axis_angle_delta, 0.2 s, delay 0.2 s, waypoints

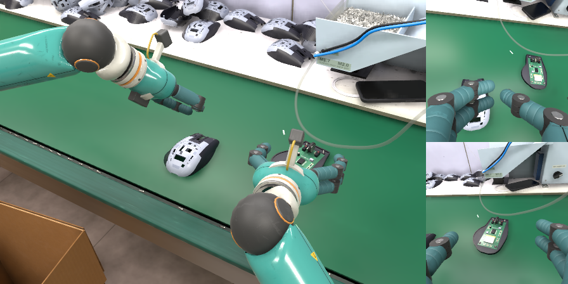R 639 -105 112, 91 18 -37, 17 -98 -5, 100, tips 0 -59 145, 12 58 146, -12 58 146. L 650 105 140, 61 -25 -75, -17 -97 19, 6, tips 0 12 142, 12 -11 144, -12 -11 144. Camera 118 -303 618, 63 44 -65, 53 -85 -6

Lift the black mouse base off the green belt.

right position: 5.1 3.2 -4.0; rotation: -0.53 0.22 -0.82 6.1; gripper: 10.0; thumb: 0.0 -0.1 0.0; index: 0.0 0.0 0.0; middle: 0.0 0.0 0.0
left position: 2.5 -3.1 -3.0; rotation: 0.51 0.79 0.35 17.0; gripper: 2.2; thumb: 0.0 0.8 0.3; index: 0.0 -0.8 0.2; middle: 0.0 -0.8 0.2
